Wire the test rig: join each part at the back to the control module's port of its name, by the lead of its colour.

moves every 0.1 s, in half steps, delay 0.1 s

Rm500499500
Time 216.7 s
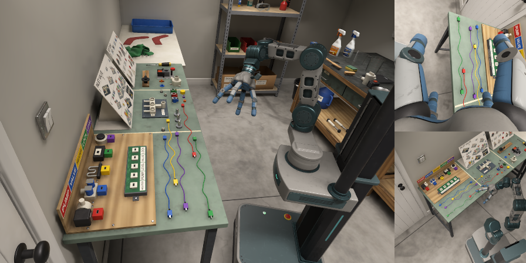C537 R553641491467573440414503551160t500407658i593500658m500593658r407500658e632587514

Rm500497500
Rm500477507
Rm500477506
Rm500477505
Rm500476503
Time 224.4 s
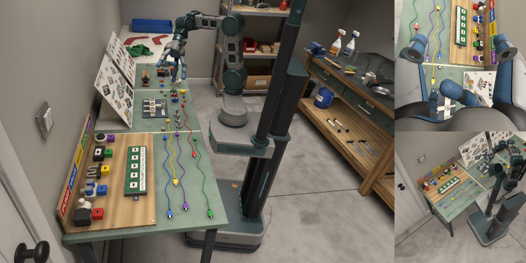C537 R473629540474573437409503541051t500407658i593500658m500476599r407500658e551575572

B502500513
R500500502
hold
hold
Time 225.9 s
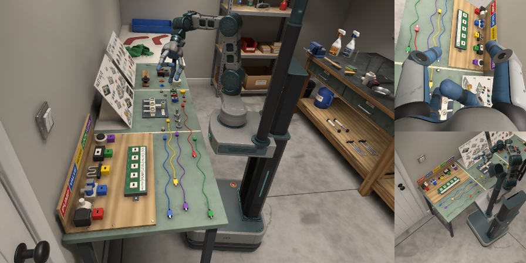C537 R472629536476573436408503538013t500445663i574500663m500476599r426500663e547575571

Rt500538486i476500500r524500500
Rt500535482i476500499r524500499
Rt500529481i477500497r523500497
Rt500524483i477500496r523500496
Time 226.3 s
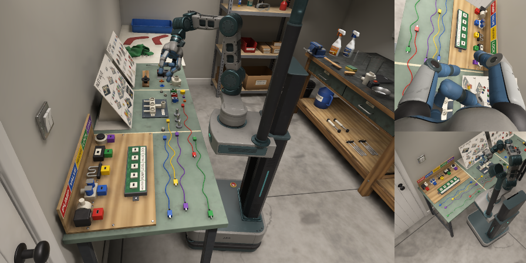C537 R472629536476573436408503538000t500497646i544500664m500476599r456500664e547575571

Rt500521484i481500495r519500495
Rt500519484i486500495r514500495
Rt500515486m500499500
Rt500512488
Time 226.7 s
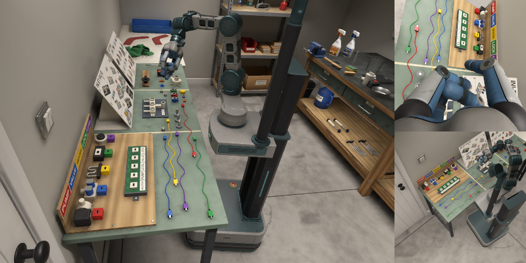C537 R472629536476573436408503538000t500516633i524500660m500479598r476500660e547575571

R494502496502498502500
R485506489506494506500
R475510481511490511500
R469514476515486515500
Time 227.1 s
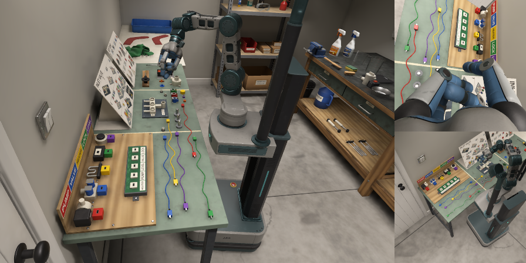C537 R471629535476574437407501537000t500520629i520500658m500481597r480500658e547575571

R462518470519484519500
R456522464523480523500
R454524458527474527500
R456524456531470528500
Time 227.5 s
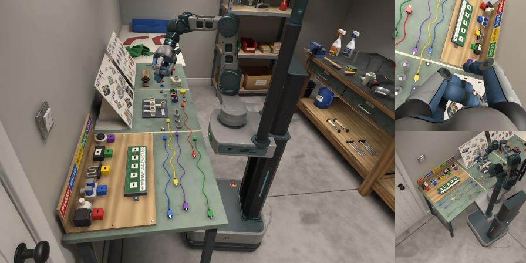C537 R463633530473578444404484524000t500520629i520500658m500481597r480500658e544574568

R458526456538466530500
R462526458542464530500
R468524460544460532500
R474520463548458532500
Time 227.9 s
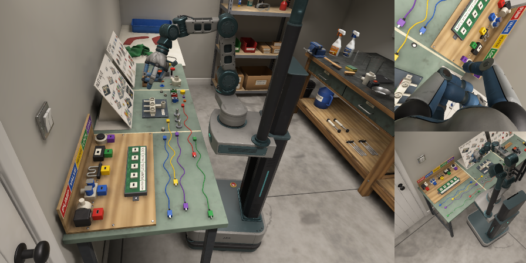C537 R453640520468586459409460488000t500520629i520500658m500481597r480500658e541574563

R480516469550456530500
R487512475551454527500
R493506480551454525500
R499500486551456523500
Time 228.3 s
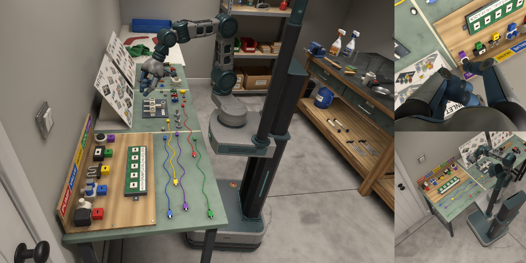C537 R449643514460589478429455446000t500520629i520500658m500481597r480500658e539574559

R504496492551458521500e488498495
R508492498549460518500e484500499
R506490502547464514500
R510488505543468512500
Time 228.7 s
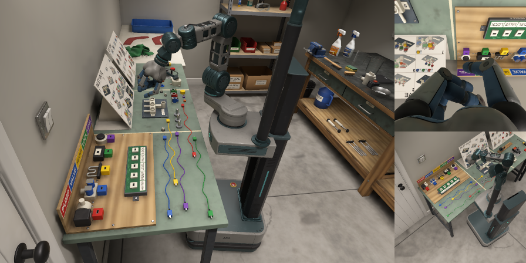C537 R449642513452587495456471415000t500520629i520500658m500481596r480500658e536574558

R512486507539472510500
R508488508532476508500
R506488506526480505500
R506490506520486503500
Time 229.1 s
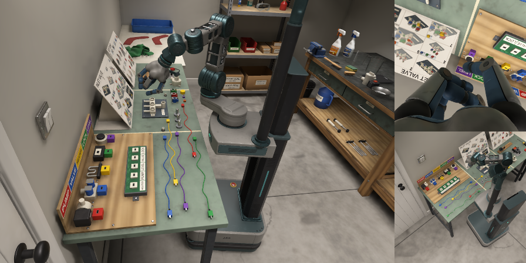C537 R451640515446584506474490404000t500520629i520500658m500481596r480500658e534574558

R504494504512492503500
R502498502506496502500
hold
hold
